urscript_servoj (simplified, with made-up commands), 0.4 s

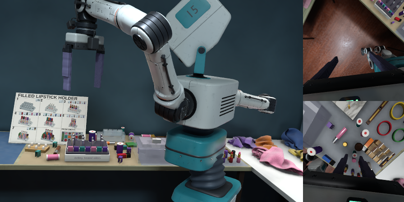R joints 104 128 -110 127 78 -89 16, 180 -510 880, 0 1 -100, -26 -97 -1, 46. L joints 13 136 9 100 140 -102 14, 305 398 1242, 0 0 -100, 0 -100 0, 128. Torso joints 376. Base. Camera -399 1100 1390, 52 -84 -18, -84 -54 9
right: servoj([1.8147, 2.2321, -1.9139, 2.2192, 1.3692, -1.5465, 0.2762])
right: rq_move(164)
left: servoj([0.2240, 2.3774, 0.1569, 1.7400, 2.4419, -1.7717, 0.2368])
left: rq_move(0)
set_torso([0.376])
set_base([0.000, 0.000, 0.0000])

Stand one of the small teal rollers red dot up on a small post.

right: servoj([1.8100, 2.2379, -1.9201, 2.2109, 1.3609, -1.5369, 0.2772])
set_base([0.000, 0.000, 0.0001])
